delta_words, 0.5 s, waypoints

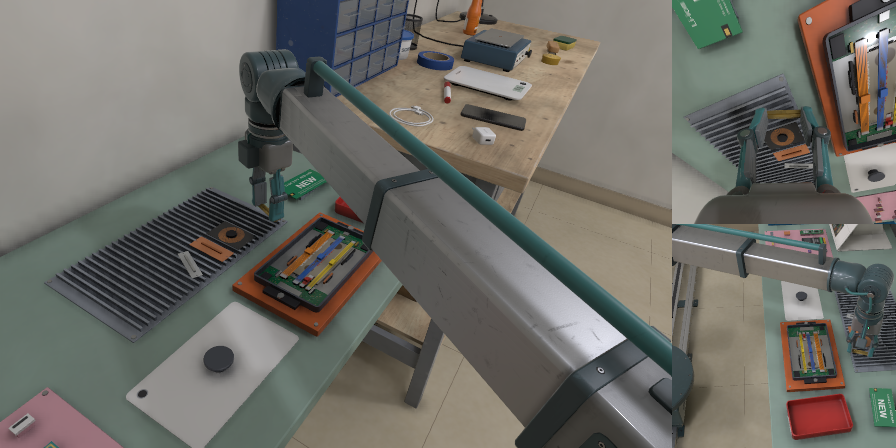R -73 458 675, 1 100 0, 63 0 -78, 43. Camera 509, 6 58 81, 99 -10 0

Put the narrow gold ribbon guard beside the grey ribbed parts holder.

R left 31 down 29 away 7 cw 5 close 9
